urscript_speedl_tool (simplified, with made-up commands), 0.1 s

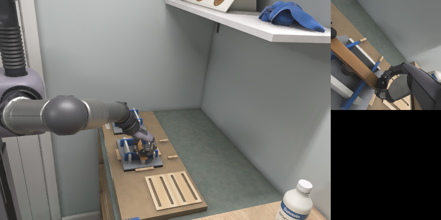R -27 585 800, -1 100 0, 98 1 20, 26, tips 13 20 104, 20 58 105, 6 58 105, -8 33 55. Base. Camera 679, 4 45 89, 100 -9 0

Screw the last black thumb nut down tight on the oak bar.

speedl(in_tool([0.003, 0.004, 0.001, -0.02, -0.01, -0.05]), a=5)
rq_move(197)
set_thumb([0.000, 0.000, 0.000])
set_index([0.003, 0.012, 0.001])
set_middle([0.000, -0.019, 0.000])
set_ring([0.000, 0.000, 0.000])
set_base([0.000, 0.000, 0.00])
